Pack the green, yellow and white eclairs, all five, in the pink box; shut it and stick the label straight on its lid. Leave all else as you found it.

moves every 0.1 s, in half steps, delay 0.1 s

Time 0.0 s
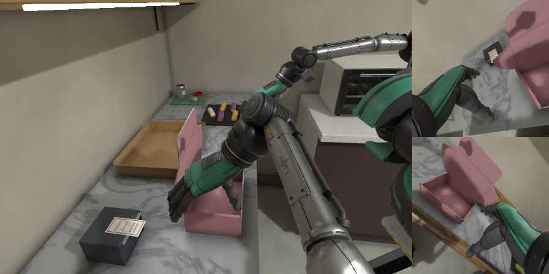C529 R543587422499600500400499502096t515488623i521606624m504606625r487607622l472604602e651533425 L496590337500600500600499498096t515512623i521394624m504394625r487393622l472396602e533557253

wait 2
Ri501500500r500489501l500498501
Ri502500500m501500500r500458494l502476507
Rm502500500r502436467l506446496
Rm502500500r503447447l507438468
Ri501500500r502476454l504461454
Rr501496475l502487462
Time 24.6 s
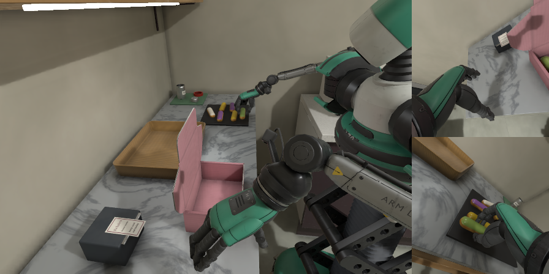C529 R542625539479598503404479517023t514526625i524564626m506565625r490541561l478540555e650560504 L506598320500600500600500510096t515512623i521394624m504394625r487393622l472396602e592564263

R474476394496466506500i500496499e508518495
R470488387496464506500e500522500
R468490385496464504500e494518506
R469488383496464504500
R469486383496464506500
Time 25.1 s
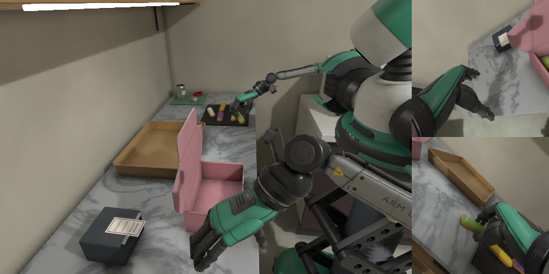C529 R534620508476597493404475485023t515527625i525564626m506565625r490541560l478540555e650564505 L506598320500600500600500510096t515512623i521394624m504394625r487393622l472396602e592564263

R471488383496464506500
R470488385496464506500
R468488385494464504500
R468488385494464504500
R468488385496464506500e436510527
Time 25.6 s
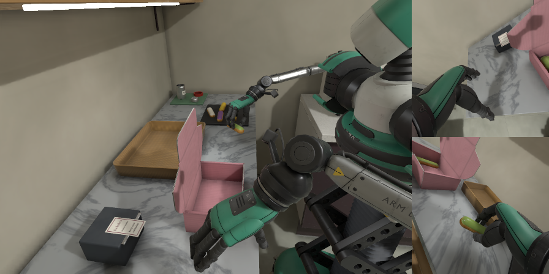C529 R526617476476595481416470455022t515527625i525564626m506565625r490541560l478540555e638565511 L506598320500600500600500510096t515512623i521394624m504394625r487393622l472396602e592564263

R470488385496464506500e424510524
R470486385496464506500e410504521
R469490383496464504500
R467488383496464506500
R468492385496464506500
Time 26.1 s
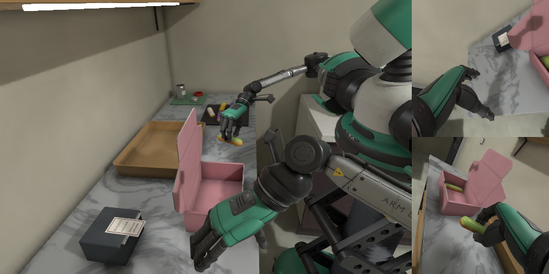C529 R517614444480594471437465430022t515527625i524564626m506565625r490541560l478540555e613566517 L506598320500600500600500510096t515512623i521394624m504394625r487393622l472396602e592565263

R472496386496464506500
R470500385496464506500
R469502383496464506500e376490469
R468504385496466506500e375492453
R470504389498468506500
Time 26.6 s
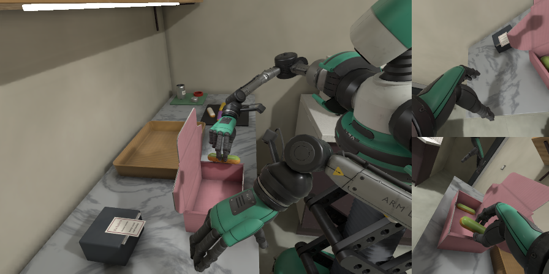C529 R509614412488592462466460415022t515527625i524564626m506565625r490541560l478540555e579564510 L506598320500600500600500510096t515512623i521394624m504394625r487393622l472396602e592564263

R474504398498470506500
R480500420496476504500
R486500449496484502500
R492500477
R498500496500498502500
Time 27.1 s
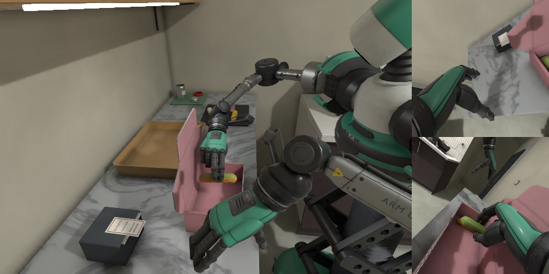C529 R505614393494591458484458411022t515527625i524564626m506565625r490541560l478540555e561567499 L506598320500600500600500510096t515512623i521394624m504394625r487393622l472396602e592564263

hold
hold
hold
hold
R496512496
R491528487
